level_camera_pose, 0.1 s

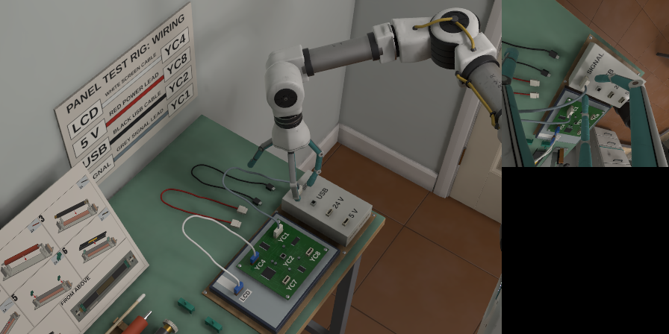R 114 1359 1044, 15 98 -13, 81 -19 -55, 114, tips 0 -132 181, 25 14 199, -25 14 200. Base. Camera 1437, 0 78 63, 100 0 0
R528840511515598487581481445114t500500500i500500500m500500500 B500500500

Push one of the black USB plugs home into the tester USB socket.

R529830511515598487581481445114m499500500
